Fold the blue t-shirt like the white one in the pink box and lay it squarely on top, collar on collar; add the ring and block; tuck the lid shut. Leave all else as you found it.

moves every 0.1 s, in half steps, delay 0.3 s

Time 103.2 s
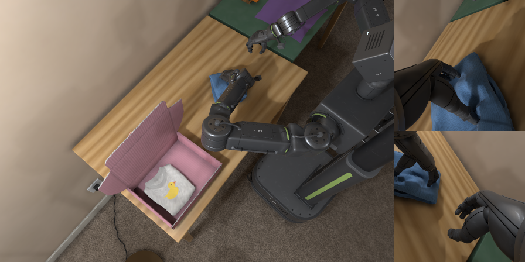C567 R553756453500600500402500522030t513518604i518561605m503561605r489561602l477562592e644697477 L528777422500600501549501413080t512509604i517420606m503412605r489413602l477414587e507712335

R496502518 L522502500497470499500
R497502517 L521502498500472500500e505490538
R496502515501498502500 L520502499500474500500e509482540
R496502513 L520502499500476500500i501503500e512476543
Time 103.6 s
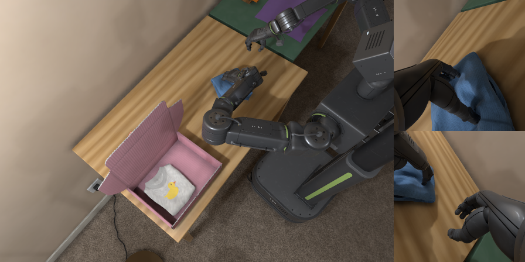C567 R552757456500600500402500520030t513518604i518561605m503561605r489561602l477562592e644698477 L532776422500600500565500424080t513509604i517420607m503412605r489413602l477414587e508713341

R497502513500498500500 L517502498497478499500i501502500e509480536
R497498513500498500500 L514502497497480499500i501502500m500501500e511482535
R498498510500498500500 L514502497497482499500e508484530
R500502504500498500500 Le505492520
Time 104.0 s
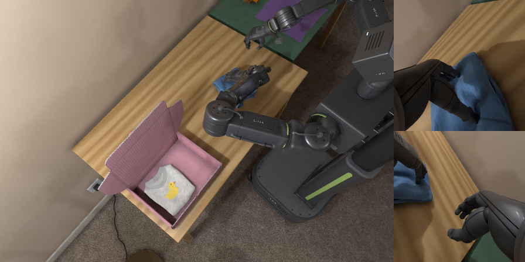C567 R551757459500600500402500519030t513518604i518561605m503561605r489561602l477562592e645699477 L535776423500600501575501434080t513509604i518420606m503412605r489413602l477414587e509709348

Lm500501500
Li500503501
Li500504501
hold
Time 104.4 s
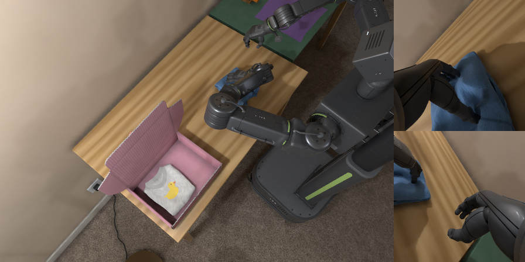C567 R551757460500600500402500518030t513518604i518561605m503561605r489561602l477562592e645699477 L536777422499600500579501439080t513509604i518419606m503412605r489413602l477414587e511707351

Lm500501501
hold
R499498498 Li499504501
hold
hold
R501500497 Li500503500m500502500
L501502497499498498500i500502500
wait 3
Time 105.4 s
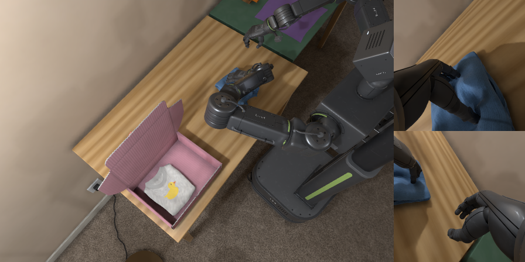C567 R551757460500600500402500518030t513518604i518561605m503561605r489561602l477562592e645699477 L536777422499600500580501439080t513509604i517419606m503413606r489413602l477414587e511707352

Lm501501500
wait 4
Lm500500499
Rt500499500i500501500m500501500r500501500l500502500
R498500496t500497500i500503500m500503500r500503500l500504500 L501496497m499500500
R494502492 L501490497e502484499
R490502489500502500500 L501482497500502500500e504472500
R487504488 L502476499500502500500e507464501
R487504487500504500500 L502472499i500502500e506462499
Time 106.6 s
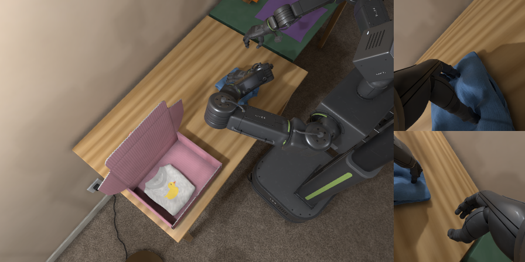C567 R550757460500600500402500518033t513516604i518562605m503562605r489563602l477565592e644699477 L536776422500600500580500440080t513509604i517419606m504413605r489413602l477414587e511706351

R486506485500504500500 L500470500t500497501i500497500m500502500r500502500l500502501e509462500
R485504483501504497500 L499472498500502500500i500494499e507466496
R482506482501504497500 L497474499i500496499r500502500l499500500e506470495
R480506479500506496500 L496478500499506498500t500498500i500498499r500505500l500502501e504476489
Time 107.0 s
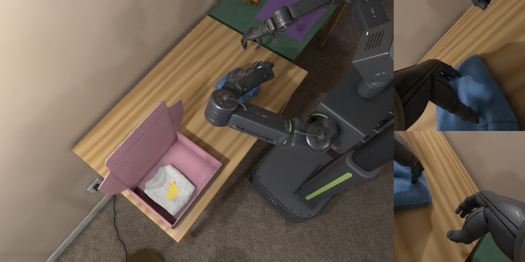C567 R548758458500600500402500519035t513515604i518563605m503564605r489564602l477566592e641699476 L536772422500600500579500439078t513509604i517422607m503413605r489413602l477414587e512700351

R480506479498506496500 L491480500497514499500t500494501i500498499m500502500l500504502
R480506479498506496500 L486482498496520497500t499498500m500504500l500499500
R479504477498506496500 L479482497496522497500t499497499i501499498m500506500r500503501l500501501
R478506478500506496500 L471484496496522497500t500498499i501504498m500506500r500504501l500502501
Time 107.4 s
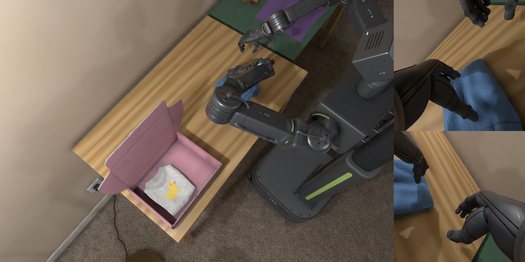C567 R544760454503600499403503523035t513515604i518563605m503564605r489564602l477566592e635699475 L535767423500600500577499436074t513504605i517419607m503415605r489418602l477417588e513695349

R479506475500506496500 L465486497496524497500t500497500i500505499m500505501r500504500
R479506477500506496500 L462490496496524497500t500495500m500505500r500504500l500503501
R479506477498506496500 L461490497498524496500t500497500m500501500r500505500l500504502
R479506477498506496500 L463492498498524496500t500493500i500503500m500501500l500507502
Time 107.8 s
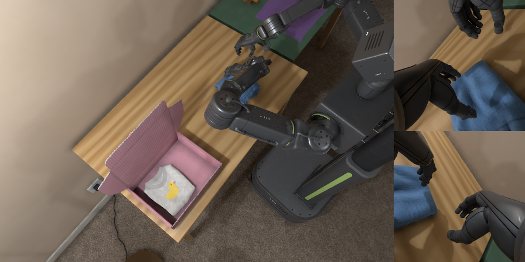C567 R540761450506600499404506526035t513515604i518563605m503564605r489564602l477566592e629699472 L530765422502600497567496426065t513500604i518423605m503422605r489422602l477419589e511694342

R482506478498504496500 L467494501496522497500t500498500i500502500m500503500
R482506478498504496500 L470498502496522497500t500495500i500504500m500505500r500504500l500506501
R483506479498504496500 L472500503495520498500t500496500i500504500m500505500r500505500l500504500
R484506481500504496500 L475500504495518498500t500496500i500504500m500505500r500505500l500504500e500500500
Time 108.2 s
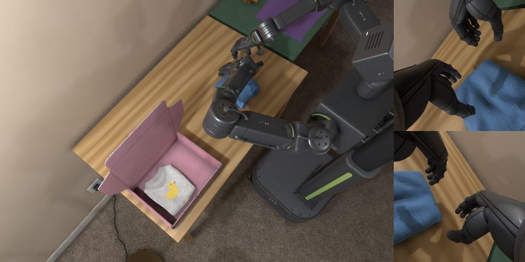C567 R536762446508600497405509530035t513515604i518563605m503564605r489564602l477566592e623699470 L523764422504600494555493417056t513494605i517426606m503425605r489427602l477426592e510695336

R487506482500504496500 L478500504495518498500t500496500i500504500m500505500r500504500l500504500e501498502
R487504482498504496500 L480502505496516497500t500496500i500504500m500505500r500504500l500504500e500502504
R487504484 L482502504496516497500t500496500i500504500m500505500
R490504485499504498500 L484502504496514497500t500496500i500505500r500502500
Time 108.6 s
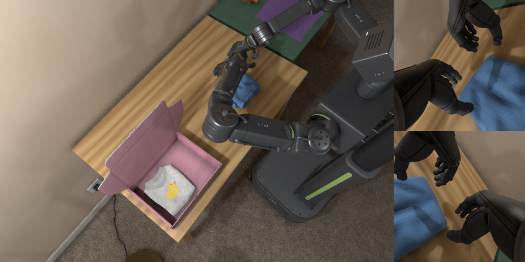C567 R533763443511599496406512532035t513515604i518563605m503564605r489564602l477566592e618700467 L519764422504599491545490411048t513491605i517430606m503431605r489432602l477431592e510695335

R492504488 L484502504497512499500t500496500i500502500m500501500
R496502491 L490502503497508499500t500501500i500501500m500501500
Lt500499500i500501500
R502498499500500500500
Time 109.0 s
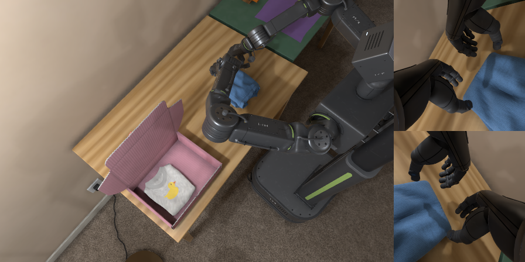C567 R530765440513599495407514534035t513515604i518563605m503564605r489564602l477566592e614700465 L515764423505599488535487407037t513485605i517435606m503436605r489435602l477434592e510696335

Lt500499500
hold
hold
hold
hold
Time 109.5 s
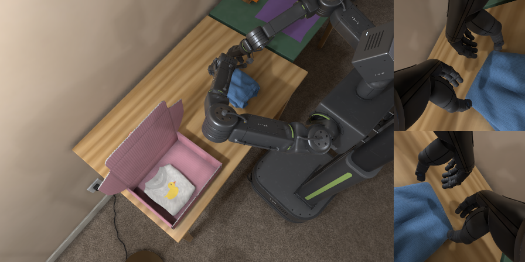C567 R530765439513599495407514534035t513515604i518563605m503564605r489564602l477566592e614701464 L514765424505599487534486407036t513485605i517436606m503437605r489436602l477434592e510696335

hold
R504498500
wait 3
R503506501 L502506499
R503512501 L502512499
R503518501 L503518501
R502522499 L503522501
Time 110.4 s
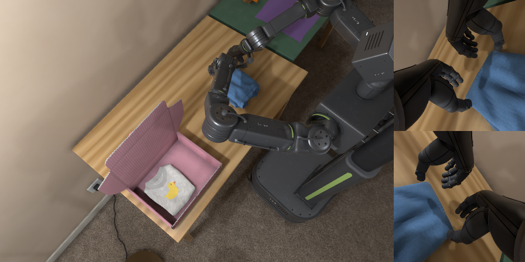C567 R530765440513599495407514534035t513515604i518563605m503564605r489564602l477566592e614701464 L514765423505599487534486407036t513485605i517436606m503437605r489436602l477434592e510697335

R503526501 L503526501
R503528501 L503528501
R503528501500502500500 L503528501
R502528499 L504528500500502500500
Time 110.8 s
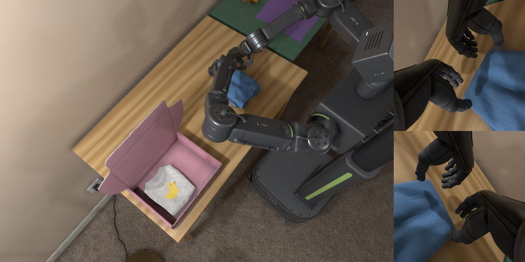C567 R530770440513599495407514534035t513515604i518563605m503564605r489564602l477566592e613703464 L514770424505599487534486407036t513485605i517436606m503437605r489436602l477434592e509699336

R504528500 L503528501
R504526500 L503526501e499508512
R503522501 L502522499
R502518499 L502516499
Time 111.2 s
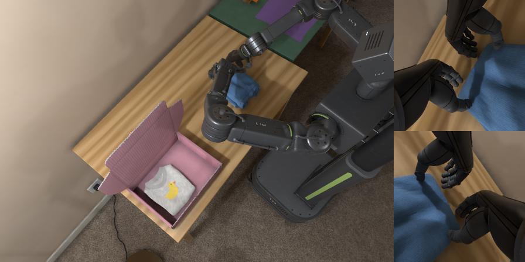C567 R530774440513599495407514535035t513515604i518563605m503564605r489564602l477566592e613706464 L514774424505599487533486407036t513485605i517436606m503437605r489436602l477434592e509701338

L502510499
R502504499
hold
Li501500500
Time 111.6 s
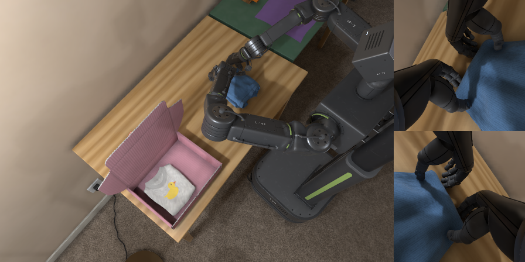C567 R530778440513599495407514535036t513515604i518563605m503564605r489564602l477566592e612707464 L514777424505599487533486407036t512485605i517436606m503437605r489436602l477434592e509702339

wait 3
Ri500501500
Rt500504500i500497500m500497500r500496500l500499500 Lt500497500i500503500m500503500r500504500l500503500
R504502500t500505500i500496500m500495500r500495500l500497500 L503502496t500495500i500505500m500505500r500506500l500505500
R508502498m500495500r500495500 L504502496m500505500l500505500
Rt500505500i500496500m500495500r500495500l500497500 L504502494t501495500i500505500m500505500r500506500l500505500
R508500498i500496500m500495500r500495500l500496500 L504500494501500502500t501495500i500505500m500505500r500506500l500505500
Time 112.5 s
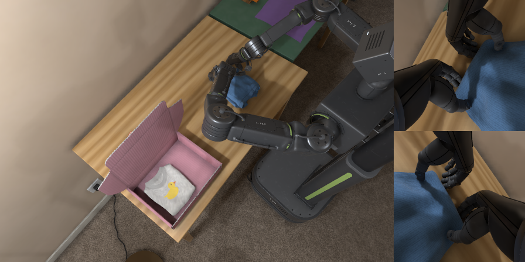C567 R530778440513599495407514535034t513516604i518563605m503562605r489562602l477565592e612707464 L514778424505599487533486407034t512485605i518438605m503438605r489438602l477436592e509702339

R508500498503500505500t500504500i500496500m500495500r500495500 L503500492506500504500t501495500i500506500m500505500r500506500l500505500
R510498497503500510500t500504500i500495500m500495500r500494500l500496500 L503498492511500504500t501494500i500506500m500505500r500506500l500505500
R512498496504500513500t500505500i500495500m500495500r500494500l500495500e513490507 L504498491513500504500t500494500i500506500m500505500r500506500l500505500
R510498497504500513500t500505500i500495500m500495500r500494500l500494500e513492507 L504498491513500504500t500494500i500507500m500506500r500506500l500505500
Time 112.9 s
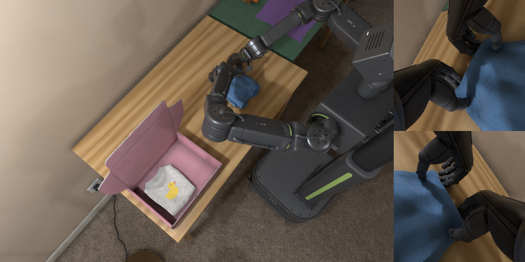C567 R531778440512599496407513535023t513520605i518557605m503555605r489555602l476560592e613707465 L514777423504599488533487407023t512481605i518444606m503445605r489446602l477443592e509702338

R510498497505500515500t500505500i500494500m500494500r501494500l501494500 L504500491514500506500t500493499i500507499m500506499r500506500l500505500
R510498497505500515500t500505500i500494500m500494500r501494500l501494500 L504500491514500506500t500492499i500509499m500506499r500506500l500506500
R512498496505500515500t500506500i500493500m500494500r500494500l500494500 L504500491516500505500i500508499m500506499r500506499l500506500
R510500497506500513500t500506499i500492499m500494499r500494500l500494499 L504500491515500504500t500493500i499508499m500505500r500506499l501506500
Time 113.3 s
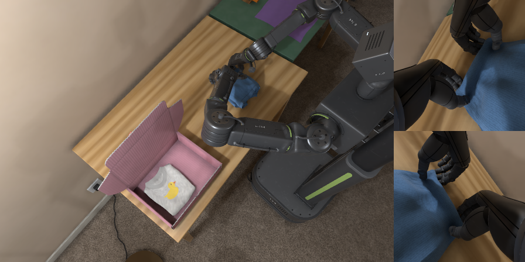C567 R532777439504600498406504535014t513524605i518553606m503549606r489547602l477554592e615706466 L515777422501600496533496406013t512476605i518450606m503451606r489453603l476449592e508704333

R508500498506500513500t499507499i500491499m500493499r500494500l500494499 L505500493513500504500t500499500i499509498m500506500r500505500l501506500
R506500499504500513500t499506499i500491498m500493499l500494500 L504502494513500504500t500499499i499505498m500506499l500505500
R506500499505500515500t500507498i499493497m501496498l500494500 L503502496514500506500t500497499
R506500499504500513500t500513497i498491497m501495497 L502502495513500504500t500488497i499507498m501502498
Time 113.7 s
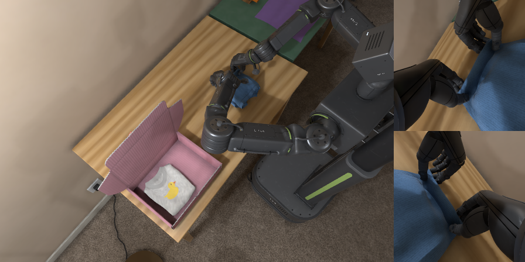C567 R533776439496600502406495535007t513527605i518549607m503544607r490540603l477546592e617706468 L515776421498600505533505406007t513474606i518454607m503455606r489460602l477457592e508706328

R504502500t501517495i498489496m501494496 Lt501484496i499509497m501503498
R503502501502500504500 Lt501482495i499511496
hold
hold
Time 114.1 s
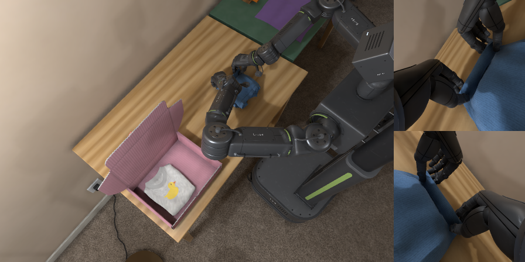C567 R534776438488599505407487535005t513528605i517547607m503544607r490538603l477540592e619708469 L515776421496599512533513406005t513473605i518454606m503456606r489462603l476460592e507709325

Lm500505497
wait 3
R504494500 L500494500e500490500
R504486500499500498500 L502486499498500501500
R504476498498500496500 L504476498497500499500
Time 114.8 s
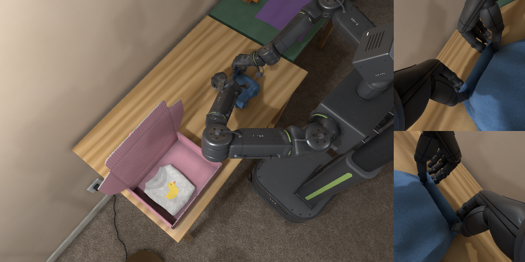C567 R534776438487599505407486535004t513528605i517547606m503544606r490538603l477540592e619708469 L515776420496599513533513407004t513472605i517454606m503456606r489461603l476460592e507709324

R505472497498500496500 L504470496496500500500
R505466497498500496500 L504466494496500500500
R507462496498500496500 L505464493495500498500
R506460495497500495500 L506462495495500498500
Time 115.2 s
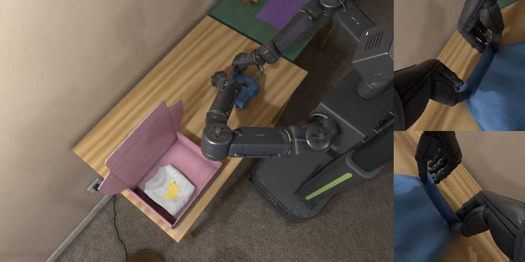C567 R534773438489599504407488535004t513528605i517546606m503544606r490538603l477540592e619705469 L515773420496599511533512406004t513472605i517454606m503456606r489461603l476460592e508706324

R508460494499500494500 L508460494495500498500
R510458493499500494500 L510458493495500498500
R512456492499500494500 L511456490494500496500e508468498
R513456489496500493500 L513456489492500497500
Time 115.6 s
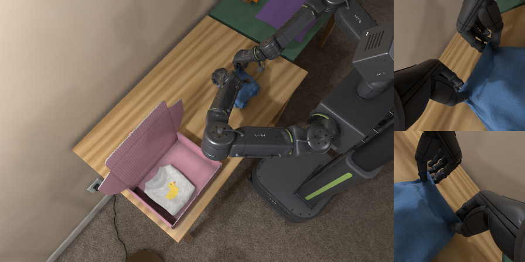C567 R535766437492600503407492535004t513528605i517546606m503544606r490538603l477540592e620701468 L516766419497600508533509406004t513472605i517455606m503456606r489461603l476460592e509702323

R515456486496500493500 L513454487492500497500
R517456485496500493500 L517454485493500499500
R519454484497500495500 L519454484493500499500
R519454484497500495500 L519456484
